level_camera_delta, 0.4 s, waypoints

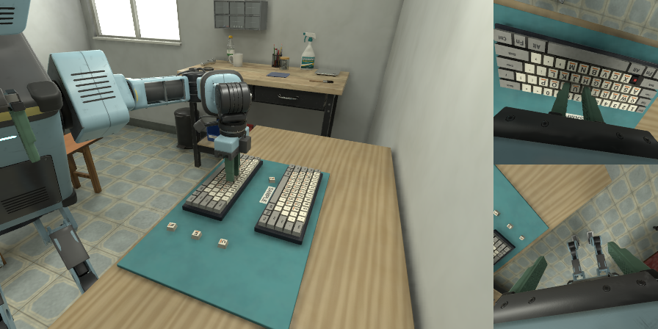R -338 179 294, 0 100 0, -71 0 -71, 110. L -30 387 627, 0 100 1, 38 -1 93, 23. Base. Camera 441, 1 50 87, 100 -2 0

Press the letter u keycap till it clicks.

R500500500 L500497499500499500477 B500500500
